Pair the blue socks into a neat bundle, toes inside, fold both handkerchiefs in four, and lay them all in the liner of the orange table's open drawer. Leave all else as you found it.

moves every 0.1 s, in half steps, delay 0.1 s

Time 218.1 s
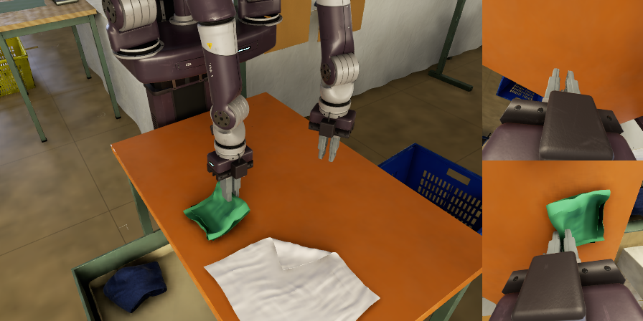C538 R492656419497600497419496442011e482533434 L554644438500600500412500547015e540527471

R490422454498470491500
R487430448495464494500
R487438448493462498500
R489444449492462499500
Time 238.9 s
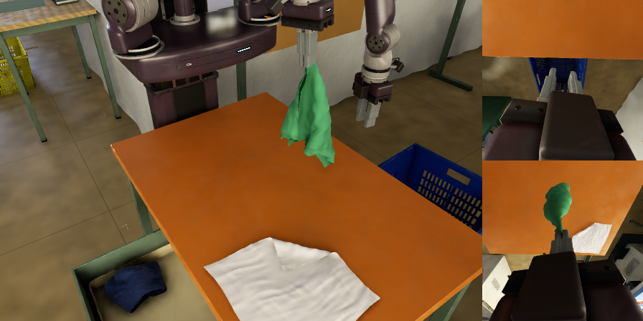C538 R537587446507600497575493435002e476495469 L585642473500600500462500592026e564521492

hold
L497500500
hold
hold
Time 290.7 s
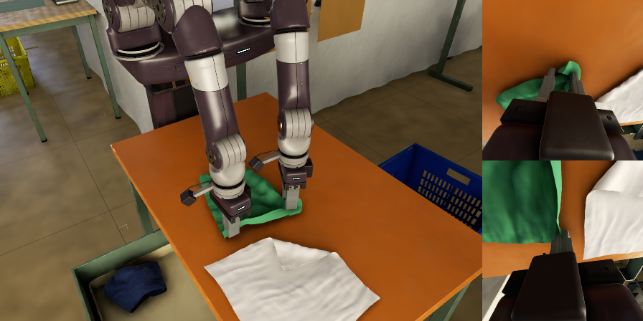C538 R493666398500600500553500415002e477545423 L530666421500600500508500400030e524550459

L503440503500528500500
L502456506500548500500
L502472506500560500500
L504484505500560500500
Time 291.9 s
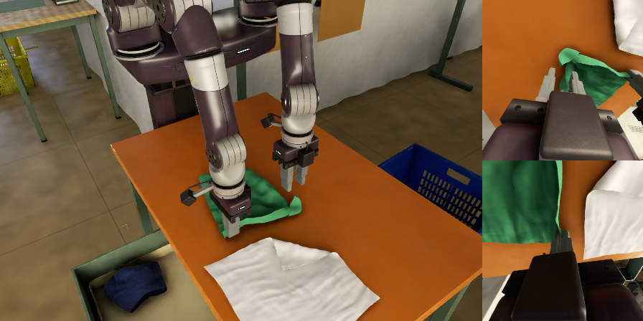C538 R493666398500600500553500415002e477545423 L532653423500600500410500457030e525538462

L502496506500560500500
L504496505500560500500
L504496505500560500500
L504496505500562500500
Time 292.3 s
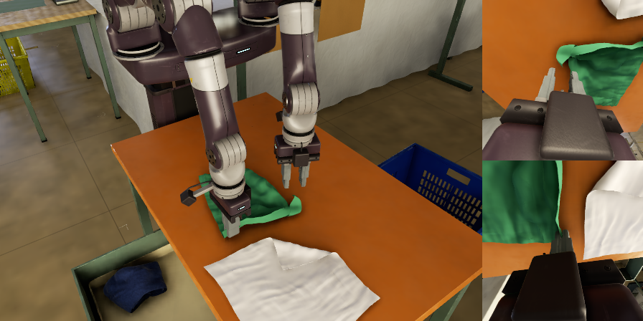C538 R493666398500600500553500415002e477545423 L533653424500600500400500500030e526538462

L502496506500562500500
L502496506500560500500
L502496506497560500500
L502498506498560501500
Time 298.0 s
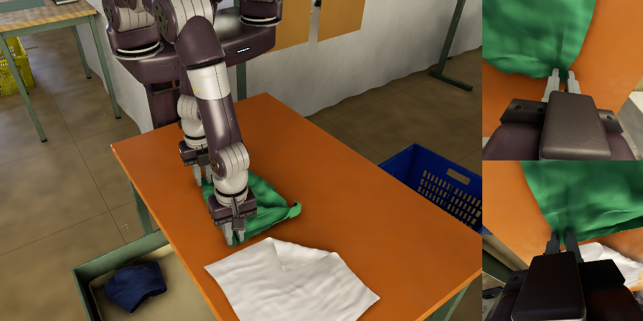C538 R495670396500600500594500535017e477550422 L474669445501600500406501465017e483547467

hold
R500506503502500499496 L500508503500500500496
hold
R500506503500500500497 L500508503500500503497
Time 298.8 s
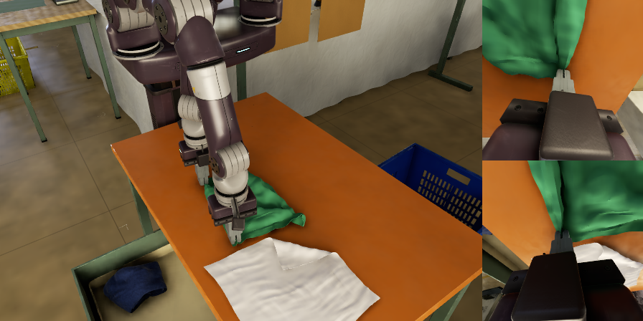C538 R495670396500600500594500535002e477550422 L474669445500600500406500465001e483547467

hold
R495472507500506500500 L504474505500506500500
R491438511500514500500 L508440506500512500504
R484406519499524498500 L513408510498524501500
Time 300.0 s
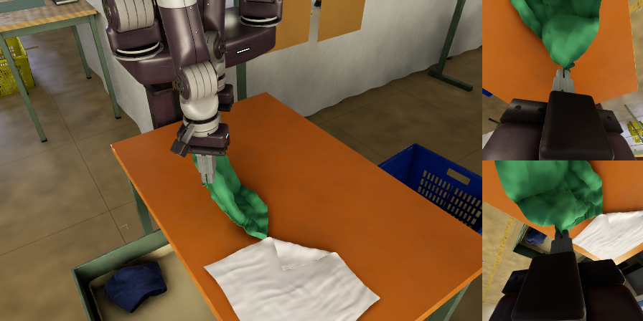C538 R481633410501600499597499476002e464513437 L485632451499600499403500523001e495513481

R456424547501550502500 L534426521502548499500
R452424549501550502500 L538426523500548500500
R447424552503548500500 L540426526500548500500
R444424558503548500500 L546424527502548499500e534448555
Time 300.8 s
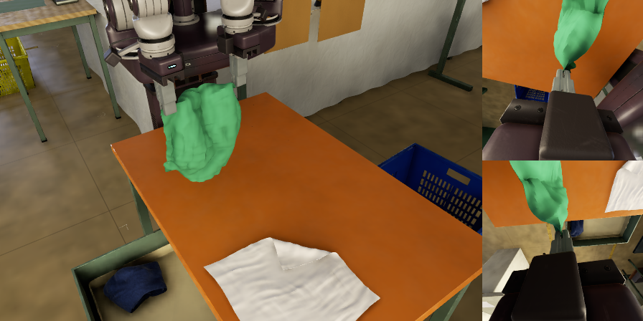C538 R461602430501600499560499420002e443489468 L501602460499600500439500579001e509492504

hold
L502498499502502499500
hold
hold
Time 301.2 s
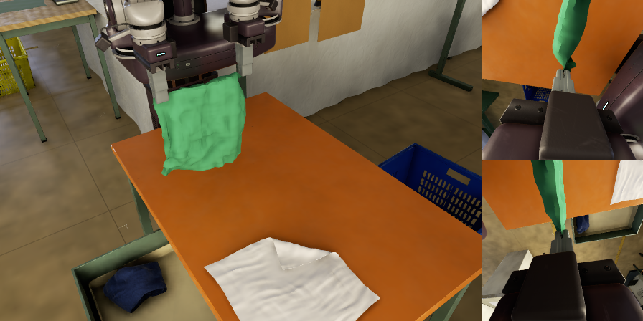C538 R458599433500600499554499416002e441487473 L504598462500600500446500584001e511490508

hold
hold
hold
R501498502 L501500502
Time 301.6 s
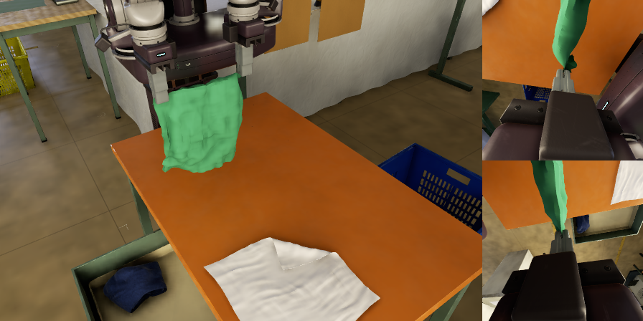C538 R458599433500600499554499416002e441487473 L504598462500600500447500585001e511490508

hold
hold
hold
hold
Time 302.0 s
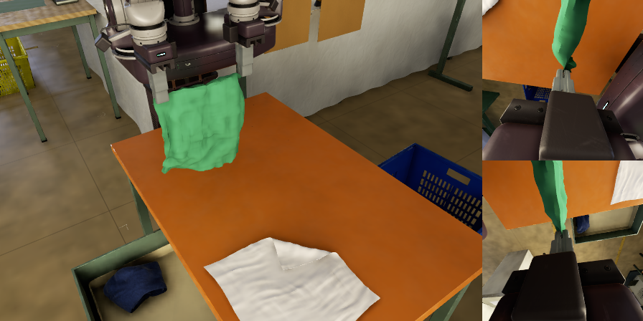C538 R458599433500600500554500416002e441487473 L504598462500600500447500585001e511490508

hold
hold
hold
hold
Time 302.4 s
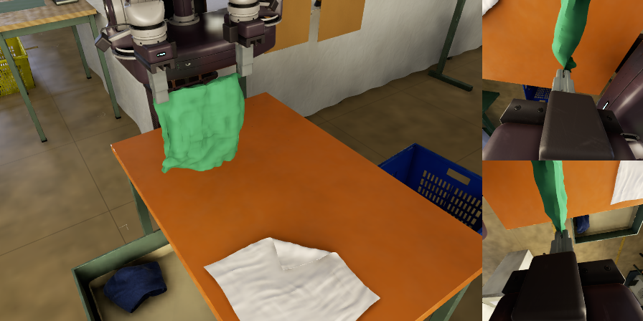C538 R458599433500600500554500416002e441487473 L504598462500600500447500585001e511490508

hold
hold
hold
hold
R498500501 L501500502500514500500
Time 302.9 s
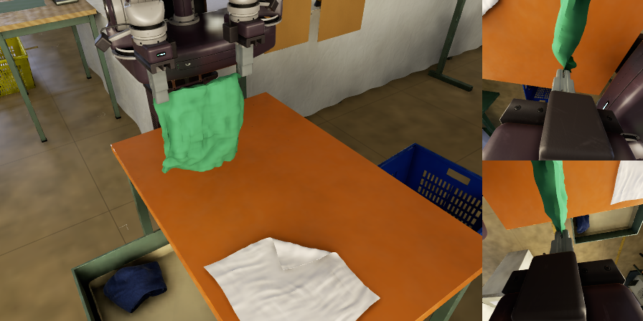C538 R458599433500600500554500416002e441487473 L504598462500600500447500585001e511490508

R498502501 L504502502500528500500
R498504501 L505504503500534500500
L505504503500536500500
R500502500 L504502502500534500500
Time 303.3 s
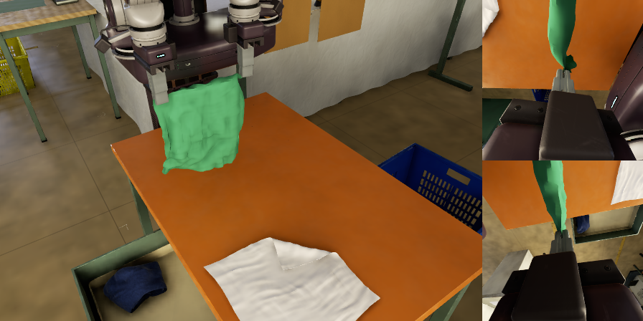C538 R458600433500600500554500416002e441488473 L505599462500600501467499594001e511490507

R500502500 L504502502498532501500
L503502503498520501500
L503500503499508498500
hold
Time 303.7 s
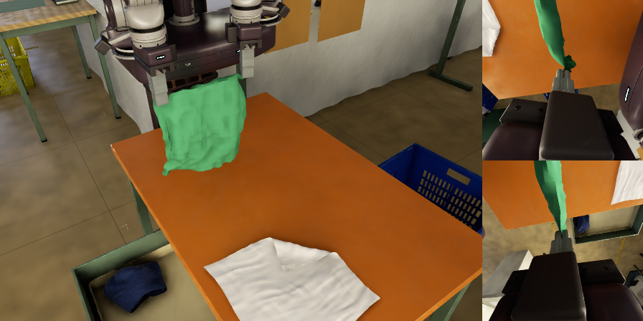C538 R458600432500600500554500416002e441488472 L505600462500600500482500598001e511490507

hold
hold
hold
hold
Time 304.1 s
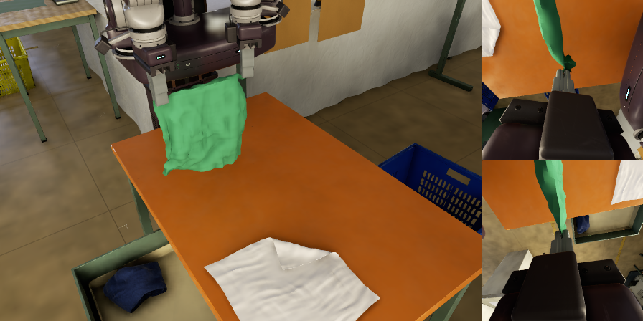C538 R458600433500600500554500416002e441488472 L505600462500600500482500598001e511490507

hold
hold
hold
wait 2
R501504502 L501504502
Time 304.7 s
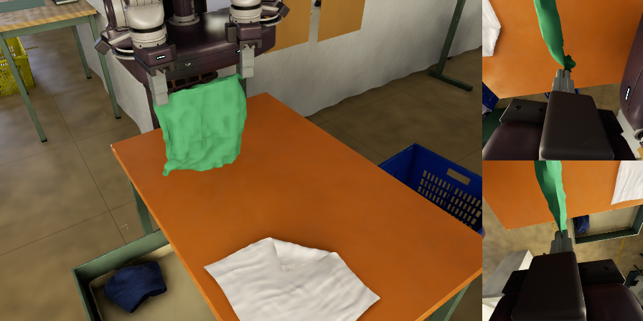C538 R458600433500600500554500416002e441488472 L505600462500600500482500598001e511490507

R510530502 L514528501
R520560499 L526556496
R528578490 L534574482
R530584480 L537580469
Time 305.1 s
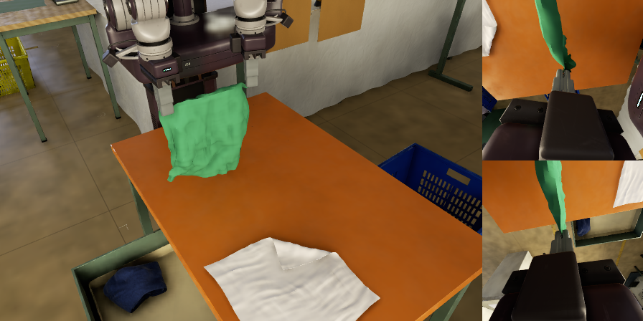C538 R460609432500600500554500416002e444490466 L508608461500600500482500598001e511493503

R531580466 L537574453500498500500
R532574454 L537566442
R533564443 L538558434499496498500
R535558436 L538552431
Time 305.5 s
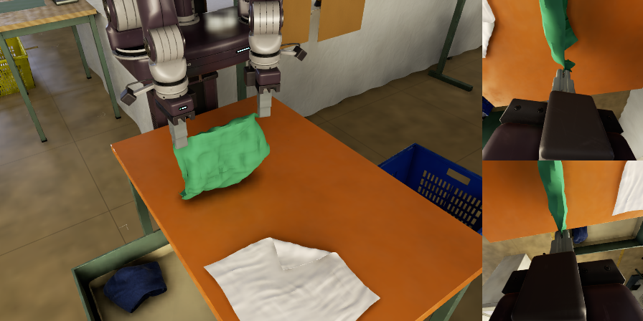C538 R467625424500600500553500416002e454501449 L516623451500600501481499598001e515503486

R540550432 L540546430497496500500
R540546430 L541544428497494500500
R541544428 L544544426497494500500
R542542425 L544544426497494500500
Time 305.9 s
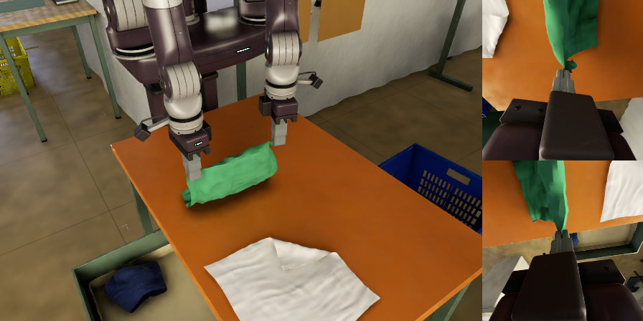C538 R476638408500600500554500416002e462516433 L525634433499600501477499597001e521519472

R542540425 L543542427497494500500
R540536430 L538536434496492498500
R532530444496500498500 L523528457493492498500
R519524463492500496500 L507522486487492498500
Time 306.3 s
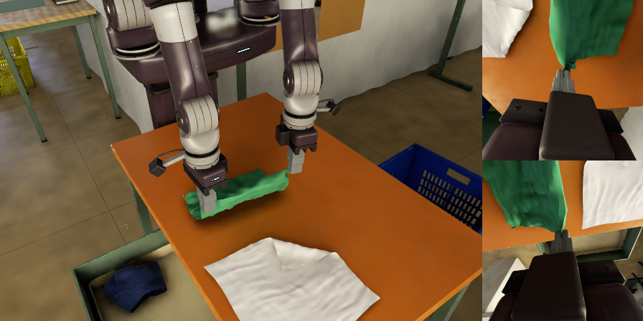C538 R483645394500600500554500416002e466526427 L532642421500600500472500596001e525530466

R496520498482500491500 L484520521478490495500
R478518529474500485500 L466520547471490496500
R467520544467500483500 L460524558466490497500
R465524543465500483500 L463528555463490500500
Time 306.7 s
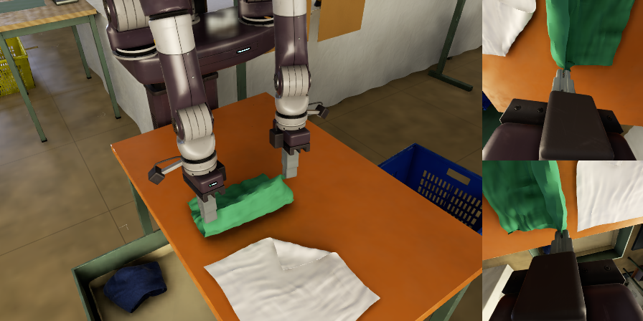C538 R480651396508598484553482417002e464529427 L527648427502598481465519592001e522528468

R470528539466500484500 L468534548463492500500
R474530535466500484500 L469536544464494501500
R478530529466500484500 L475536539464496501500
R481526524469500485500 L480532532467496502500
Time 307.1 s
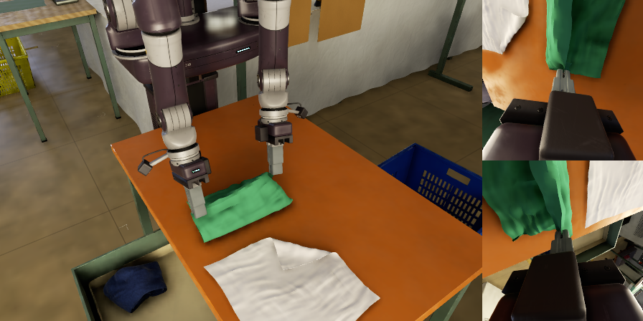C538 R475656403518591463550459423002e463533428 L521654435503591459461539584001e519532468

R489514515479500491500 L488520520479498502500
hold
L501500504
hold
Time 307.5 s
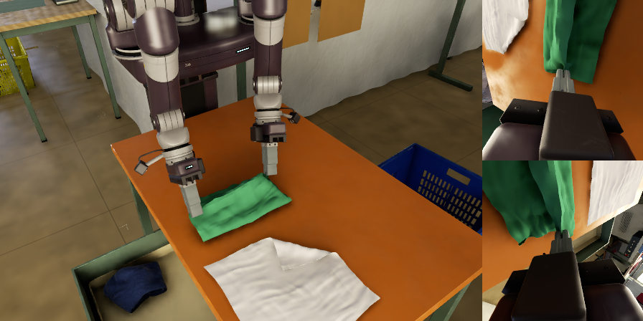C538 R473659406523585453547448429002e462541427 L519658438502585447459549577001e517539467

hold
R492508515493502498500 L494510515494500500500
R483518530488502495500 L489520527487500500500
R480524538484500493500 L484526534484500503500
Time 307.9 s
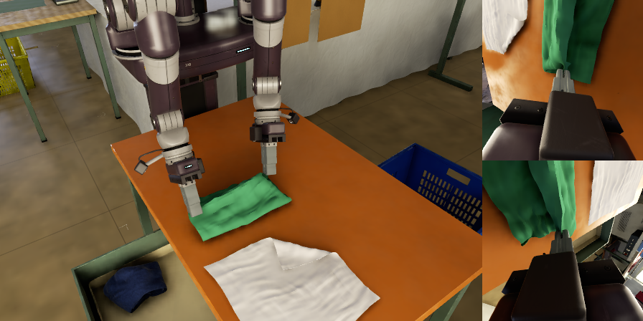C538 R472661408524584451546446430002e462542427 L518659440502584445459551576001e517541467

R480522535484500493500 L484526534484500503500
R479522537485500494500 L484526534486500502500
R482520534488500495500 L486522530486500502500
R490512522492500496500 L493512519
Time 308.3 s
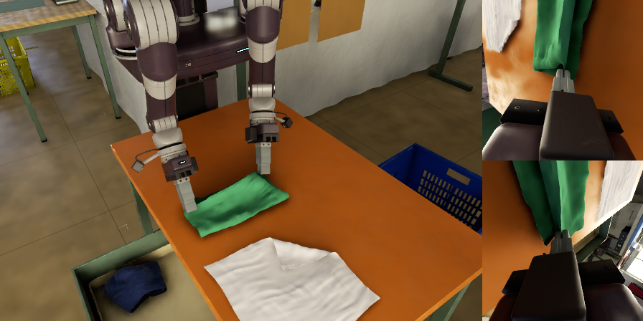C538 R468665416528577443544437436002e461555428 L514664446500577436458558570001e514552467

hold
R500498500
hold
R500498500500502500513 L501500502500500500514
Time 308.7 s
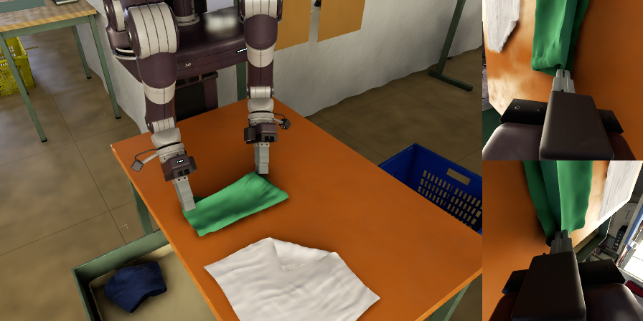C538 R467666417529575441543434438002e460559428 L513665448499575434458559569001e513556467

hold
R500500503500500500500
hold
hold
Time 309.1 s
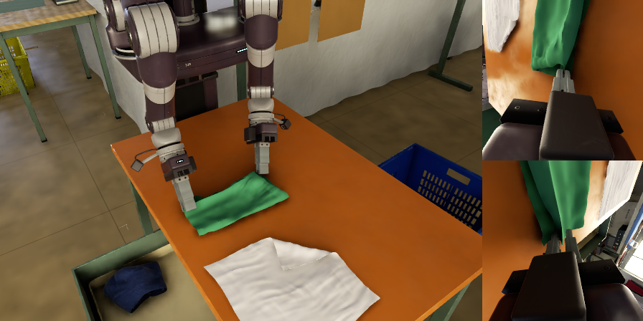C538 R467666417529575440542434438015e460559428 L514665448499575434458559569001e513556467

hold
hold
hold
R498496504 L498496504
R491474521504500502500 L499486514
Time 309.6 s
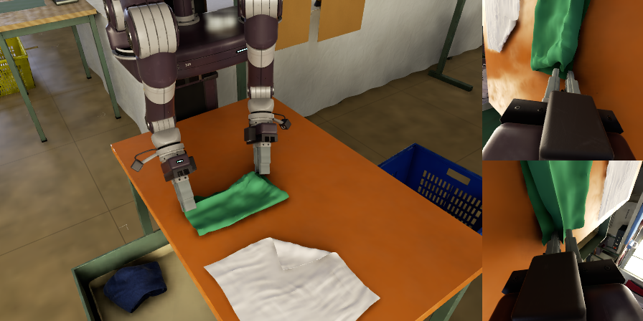C538 R467666417529575440542434438015e460559428 L514665448499575434458559569015e513556467

R486450536510500505500 L501474526
R490434535527504511500 L500462531506500500500
R502432527546508514500 L500456531516500500500
R522448520552522506500 L504454523526500499500
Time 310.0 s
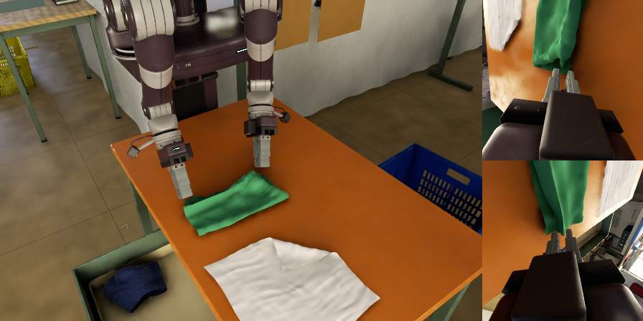C538 R465658422525581447544442432015e461547430 L513661452499577436458558570015e513551468

R543470516547536497500 L506456516533498501500
R556486513539548490500 L512460511535494502500
R563496515532554488500 L519466510534488503500
R564500517528556490500 L533472514532482504500
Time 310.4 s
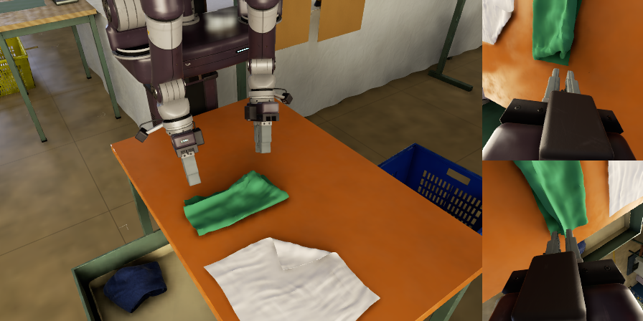C538 R472651425517594472525468408015e466527435 L515652456500588453457542580015e514533471

R564500517526558491500 L544478518528476505500
R565500518525558492500 L551482520524472506500
R564502517523558496500 L554486520521468506500
R565502515523560499500 L556488520519466504500
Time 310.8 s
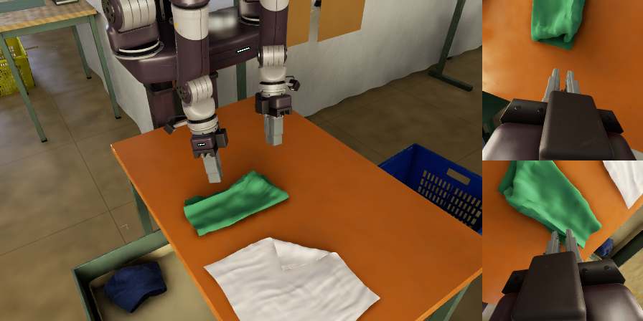C538 R485651429514598484482486403015e476525440 L523647459503596472443524578015e521522475

R563502515520560502500 L555488519517468504500
R553500513514550501500 L547488515514474504500
R543500511510538502500 L536490514513480502500
R537498510510532502500 L529492512511482504500
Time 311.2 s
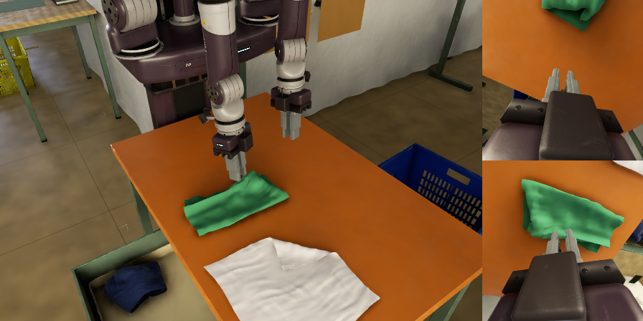C538 R498652431508599492444498417015e483526444 L535645463503599485426513566015e530519478

R536500509508532504500 L527494511510484502500
R535502507505528503500 L523494509507486502500
R531504508504524505500 L519494507507488502500
R529504510504522505500 L516496507505490503500
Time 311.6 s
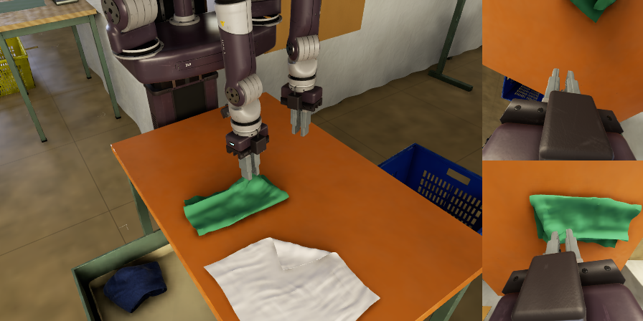C538 R506653433504600497427501432015e489527444 L540644465503600492419507558015e535518479

R526504509503522503500 L515496508504490502500
R531508508503522503500 L516496510504490502500
R539518512503518503500 L521494509507488502500
R542524512501510502500 L522494508508488504500
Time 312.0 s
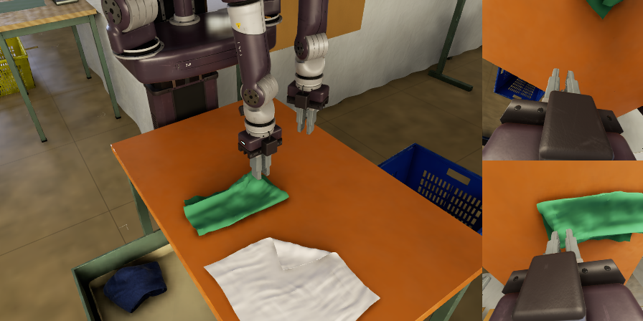C538 R513655434500600499416500446015e495532447 L545643466501600497414503551015e539517481

R525516508 L515496506
R507504502502502499500 L504498505501496502500
hold
hold
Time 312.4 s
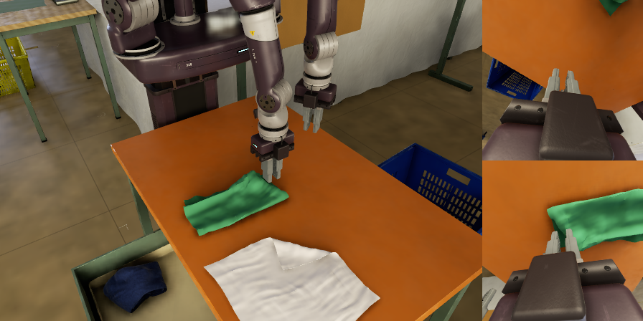C538 R518658436499600500414499449015e497535448 L548642467499600500411499546015e540517481

hold
hold
R475496492499498498540 L478506487502514499508
R450494482499498498540 L458514475500526497500
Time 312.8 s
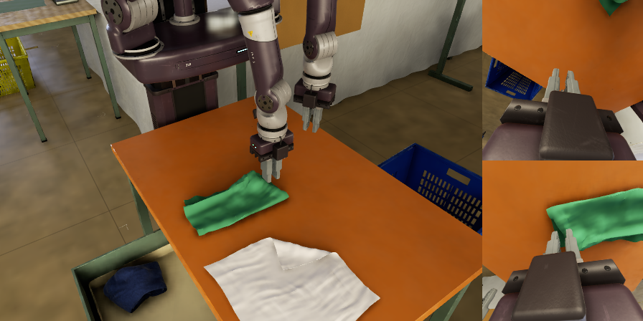C538 R518658436500600500414500449015e497535448 L547642467499600500411499546015e540517481

R430494476500498500531 L447518469499532498500
R420494471 L444518468500534500500
R413492469498498501500 L446518470500534500500
R406492467 L446520467498534501500
